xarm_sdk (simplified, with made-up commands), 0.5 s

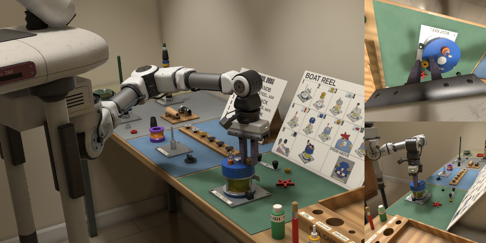R 645 -215 118, -1 2 -100, -19 98 2, 22. Camera -443 -1269 744, 60 74 -31, 76 -65 -8
arm.set_servo_cartesian([644.6, -215.2, 118.3, 179.0, -0.2, -169.3])
arm.set_gripper_position(169)

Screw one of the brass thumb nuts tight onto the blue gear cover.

arm.set_servo_cartesian([644.6, -214.9, 119.3, 179.2, 0.4, -103.9])
